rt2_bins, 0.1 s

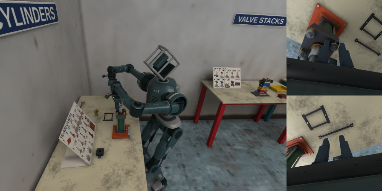R 332 -378 248, 1 -1 -100, -51 -86 0, 25. L 386 -96 227, 0 0 -100, -7 -100 0, 24. Base. Camera 746 963 967, -43 -76 -48, -88 47 5

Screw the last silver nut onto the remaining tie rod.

0 128 128 128 128 128 128 197 128 128 128 128 129 172 200 128 128 128
